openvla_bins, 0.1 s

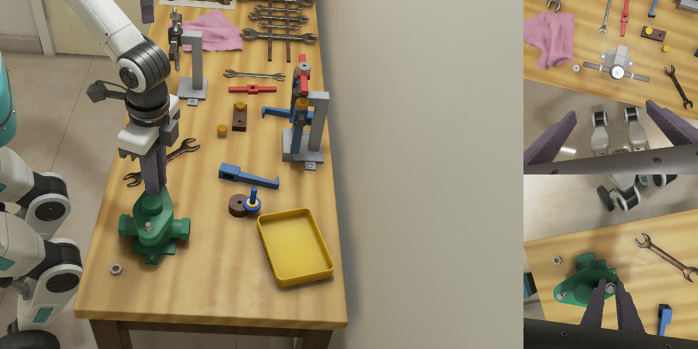R -193 17 1008, -7 68 73, 34 -67 66, 18. L -260 -373 1179, -7 68 73, 37 70 -62, 128. Base. Camera 863, 7 -68 -73

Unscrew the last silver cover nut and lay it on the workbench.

128 128 128 131 99 97 0 128 128 128 128 128 128 255 128 128 128
